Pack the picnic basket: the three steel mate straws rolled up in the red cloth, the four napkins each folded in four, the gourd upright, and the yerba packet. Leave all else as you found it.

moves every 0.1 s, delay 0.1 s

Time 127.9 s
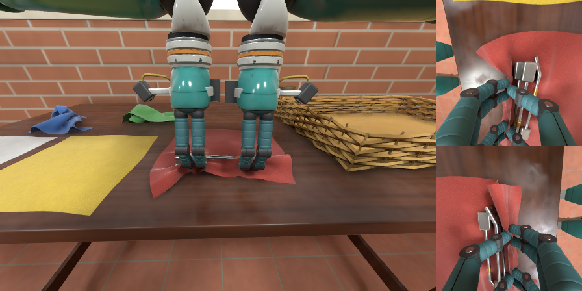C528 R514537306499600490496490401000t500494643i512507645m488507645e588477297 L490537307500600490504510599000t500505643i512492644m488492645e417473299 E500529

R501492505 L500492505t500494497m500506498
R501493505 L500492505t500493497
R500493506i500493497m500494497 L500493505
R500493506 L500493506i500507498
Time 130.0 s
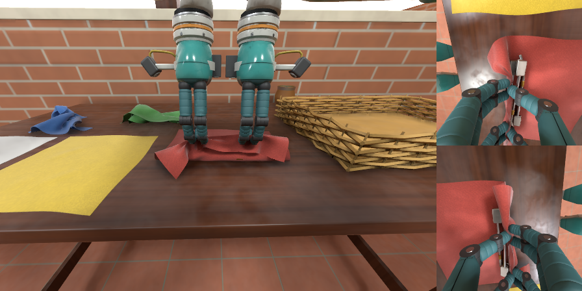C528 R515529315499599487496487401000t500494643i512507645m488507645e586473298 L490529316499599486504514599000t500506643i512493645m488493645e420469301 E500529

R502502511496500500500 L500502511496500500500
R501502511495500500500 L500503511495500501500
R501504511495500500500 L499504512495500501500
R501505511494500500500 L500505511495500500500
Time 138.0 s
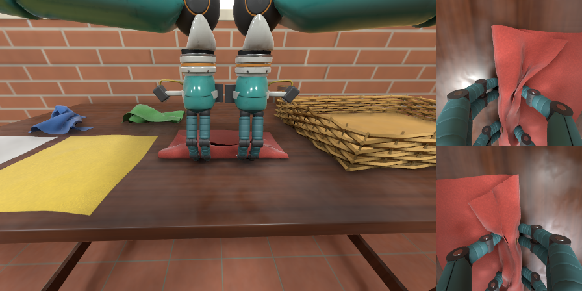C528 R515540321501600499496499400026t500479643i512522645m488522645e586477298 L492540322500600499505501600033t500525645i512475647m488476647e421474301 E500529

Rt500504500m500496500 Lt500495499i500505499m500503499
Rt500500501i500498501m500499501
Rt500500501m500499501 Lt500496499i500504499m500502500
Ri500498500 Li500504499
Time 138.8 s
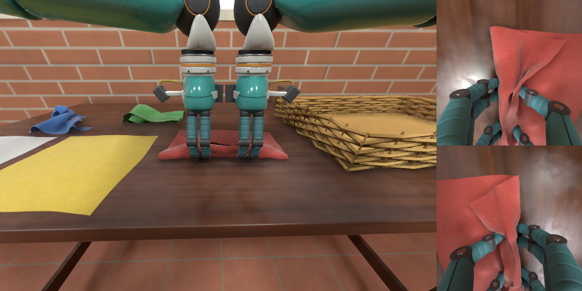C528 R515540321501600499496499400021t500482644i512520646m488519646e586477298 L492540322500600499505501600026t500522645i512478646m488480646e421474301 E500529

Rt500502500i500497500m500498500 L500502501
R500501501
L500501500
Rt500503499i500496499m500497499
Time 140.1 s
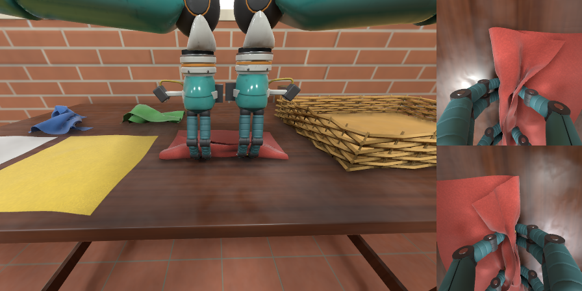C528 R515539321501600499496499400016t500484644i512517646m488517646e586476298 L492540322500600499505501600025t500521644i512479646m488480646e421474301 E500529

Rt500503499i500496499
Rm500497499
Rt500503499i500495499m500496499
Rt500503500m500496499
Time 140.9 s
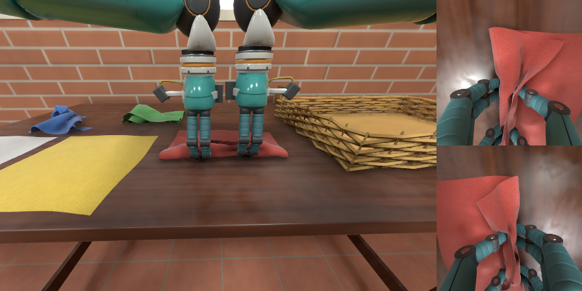C528 R515539321501600499496499400009t500488643i512514646m488514646e586476298 L492540322500600499505501600025t500521644i512479646m488480646e421474301 E500529

Ri500493498
Rm500493498
hold
R501504500499500500500 L499500500499500500500
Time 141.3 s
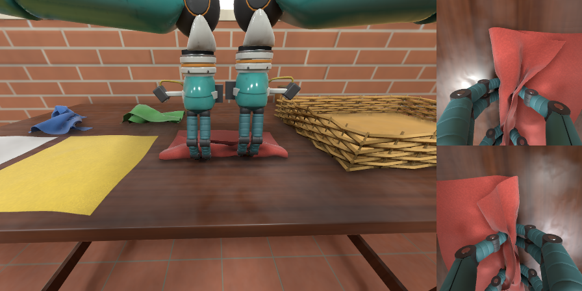C528 R515539321501600499496499400008t500489643i512514646m488514646e586476298 L492540322500600499505501600025t500521644i512479646m488480646e421474301 E500529

R501502500497500500500 L499498500497500500500
R501500499495500500500 L500496500495500500500
R500497499492500500500t500506498 L500493500493499500500
R500494499490500501500i500494498 L500491499491499500500i500503500m500502500
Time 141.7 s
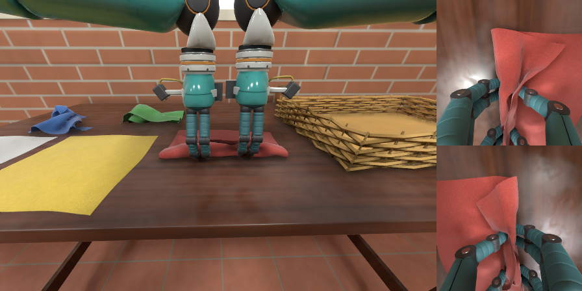C528 R515538321500600495496495400007t500489643i512513646m488513646e585476298 L491539322500600495505505600023t500520644i512480646m488480646e422474301 E500529

R500492499489500501500 L500491499489500500500t500498500i500503500m500503500
R500493498489500501500m500494498 L500492499489500501500t500497500i500503500
R500494498489500501500i500494498 L500494499489500501500t500496499i500504499m500504499
R500495498488500500500t500507498 L500495498488500500500t500497500
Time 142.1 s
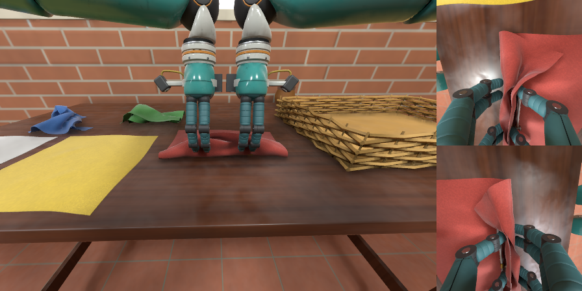C528 R515536320499598479496479402007t500489643i512512646m488512646e583476299 L491536321499598479504521598017t500517644i512483646m488483646e424473301 E500529

R500495498488500500500i500494498 L500496497488500500500t500498500
R500496498488500500500t500504499i500496499m500496499 L500497497489500501500t500498500i500502500m500502500
R499497497489500501500t500504499m500496499 L500497497489500501500t500498500i500502500m500502500
R500497496489500501500 L500497497488500501500t500498500i500502500m500502500
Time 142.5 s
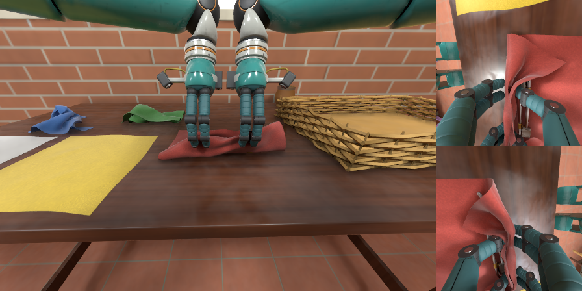C528 R515533319499592462496462408000t500493642i512508644m488509645e579477300 L491533320499593462504538593011t500514644i512486645m488485645e429474302 E500529

R500498496488500500500t500505498i500496499m500495498e490501501 L500498496488500501500t500497500i500502500m500502500
R500499496489500500500e490497502 L500499497490500501500t500497499i500503500m500502500e512499501
R500500497492500500500e492496502 L500500497492500500500t500497499i500503500m500503500
R500500498495500500500 L500501498494500500500t500497499e506498501
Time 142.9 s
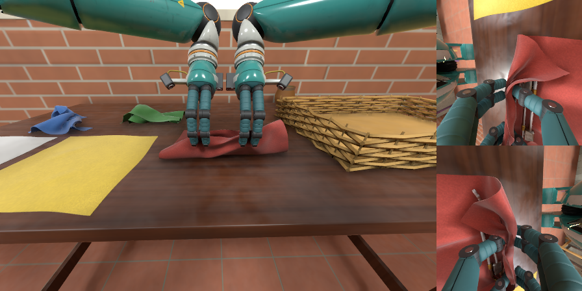C528 R515532317498584447497446416000t500493643i512507645m488508645e574477301 L491532318498585447503553585006t500511643i512488645m488488645e434475302 E500529

R500500499497500500500 Li500503499m500503499
R500500500 Lt500497499m500503499
hold
Lt500497500i500502500m500503500
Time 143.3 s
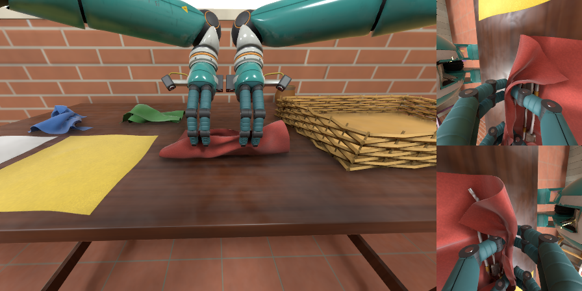C528 R515532316498581442497442419000t500493643i512507645m488508645e573477301 L491532317498582442503558582001t500508643i512491644m488490645e436474303 E500529

Lt500498500i500502500
Lt500498500i500503500m500503500
Lt500497499i500503499m500503499
Lt500496499i500504499m500503499
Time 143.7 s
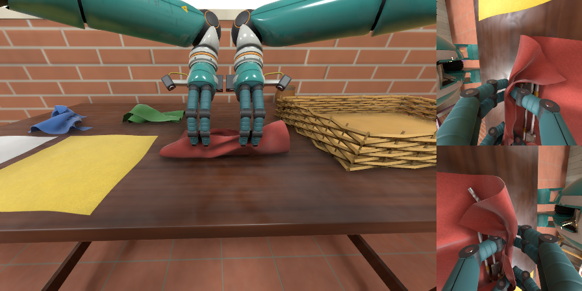C528 R515532316498581442497442419000t500493643i512507645m488508645e573477301 L491532317498582443503558582000t500507643i512492645m488492645e436474303 E500529

Lm500503499
Lt500496499i500504499m500504499
Lt500495498i500505498
R500500500502500500500 L500500500501500500500m500505498
R500501500504500500500 L500500500504500500500t500494498i500506498
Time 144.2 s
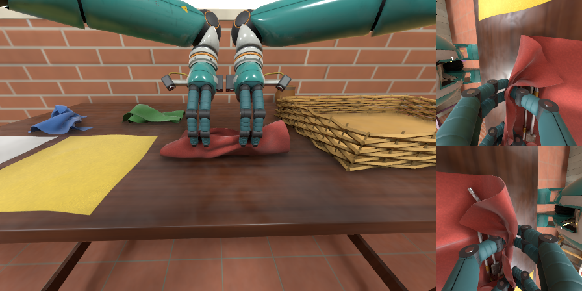C528 R515532316498582442497442419000t500493643i512507645m488508645e573477301 L491532317498582443503558582000t500506643i512493645m488493645e436474303 E500529

R500501500507501500500e509493499 L500500500508500500500
R500501500510501500500 L500500499510500499500
R500501501512500500500 L500500500511500499500m500505498
R500502500512500500500 L500501500511500499500t500494497i500507498
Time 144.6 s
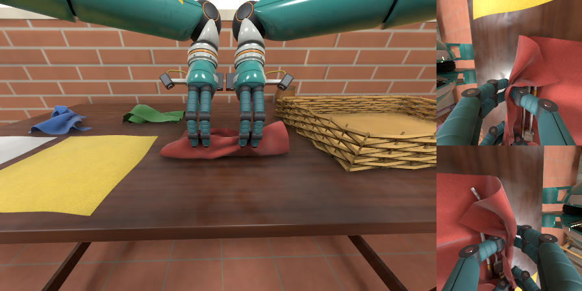C528 R515533316498587451496451413000t500493643i512507645m488508645e576475301 L491533317498587451503549587000t500506644i512493646m488493645e432472303 E500529

R500501500511500500500 L500500500511501500500
R500501500511500500500 L500501500511501500500
R500501501510500500500 L500501500510500499500m500506498
R500501500507500500500 L499500500507500499500i500507497
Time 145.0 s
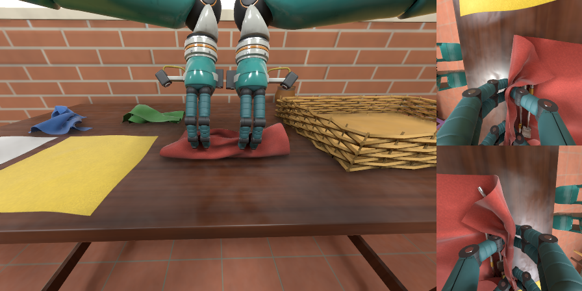C528 R515534317498595467496467406000t500493643i512507645m488508645e581473300 L491533318498594467504533594000t500506644i512493646m488493645e427470302 E500529

R500500500504500499500 L500500500504500500500t500493497
hold
hold
hold
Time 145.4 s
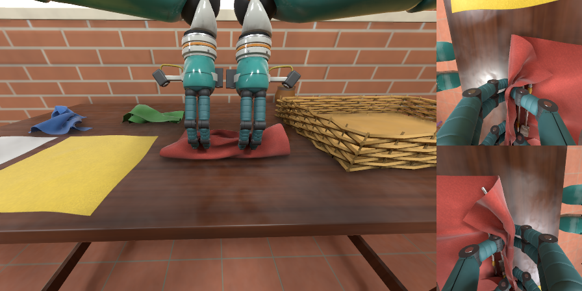C528 R515534317499597474496474403000t500493643i512507645m488508645e583472299 L491533318499597474504526597000t500506644i512493646m488494645e425469302 E500529

hold
Rt500499500i500500499m500499500
Rt500492502i500507501m500506501
Rt500487503i500511502m500510502
Ri500510502m500510501
hold
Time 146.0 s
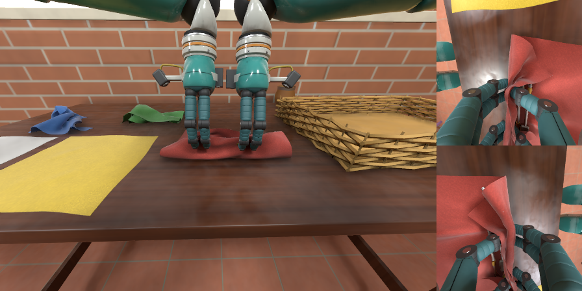C528 R515534317499597474496474403010t500486645i512513646m488513646e583472299 L491533318499597474504526596000t500506644i512493646m488494645e425469302 E500529

hold
Rt500499500
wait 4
R500501501t500501500
R500501502t500506498i500496499m500497499
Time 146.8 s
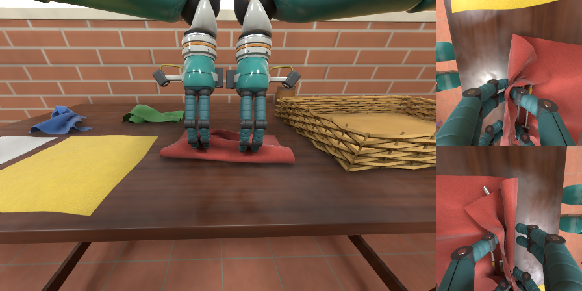C528 R515534317499597474496474403022t500480646i512518647m488519646e583473299 L491533318499597474504526596000t500506644i512493646m488494645e425469302 E500529

R500501502t500511496i500493498m500493498
R500501502t500513495i500490497m500490497
R501501502
R501501502t500506498i500494498m500494498
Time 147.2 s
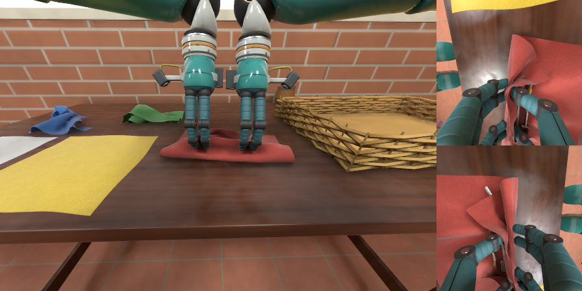C528 R515534318499597474496474403006t500490642i512512645m488513645e582473299 L491533318499597474504526596000t500506644i512493646m488494645e425469302 E500529

R500500502i500496499m500496499
R500500502t500503499i500496499
hold
Rt500504499i500496499m500497499
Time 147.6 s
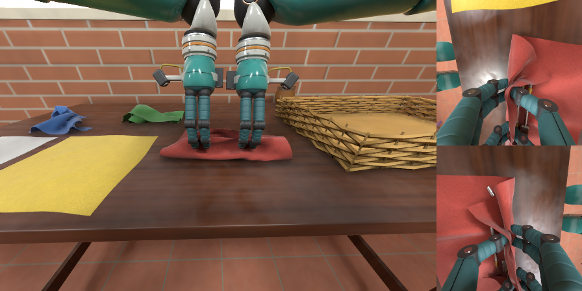C528 R515534319499597474496474403000t500494641i512509644m488509644e582473300 L491533318499597474504526596000t500506644i512493646m488494645e425469302 E500529

hold
Rm500496499
Rt500504499i500495498
hold
Ri500494498m500495499
Rt500505498
hold
R500498500501500500500i500494498m500495498 L500499501501500500500
R500496501502500500500 L500497502502500500500
R500493501503500500500t500506498 L500495503503500500500
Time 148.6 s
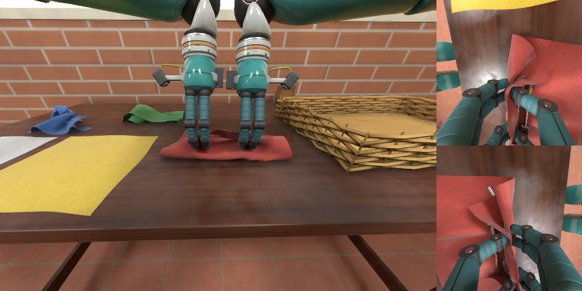C528 R515534319499597475496475403000t500494642i512508645m488508645e582473299 L491533318499597475504525597000t500506644i512493646m488494645e425469302 E500529

R500491501504500500500 L500494503504500500500
R500490502504501500500i500493498m500494498 L500493503504500500500
R499490502504500500500 L500492504504500500500
R500490503504500500500t500506497 L500492505504500500500
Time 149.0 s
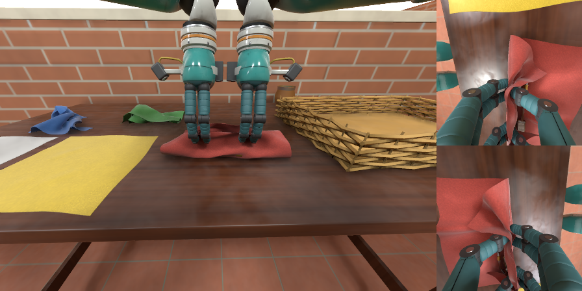C528 R515530320499598480496480402000t500495643i512509645m488508645e584470299 L491531320499598480504520598000t500506644i512493646m488494645e424467302 E500529

R500491503503500499500t500507497i500492497 L500492505504500500500
R500491504503500499500m500493498 L501492505503500500500
R500492505503500500500 L500493506503500500500
R501492505503500500500 L500493506
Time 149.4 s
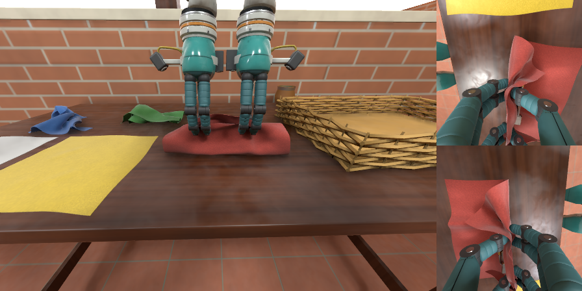C528 R515526321500599485496485401000t500495643i512508646m488508645e584468300 L491527322499599485504515599000t500506644i512493646m488494645e424464302 E500529

R501492505502500500500t500508497m500493497e501491500 L500492506502500499500
R500492506502500500500 L501492506503500499500
R500493506502500500500i500492497 L500492506503500500500
R500495505502500500500 L500494504502500500500
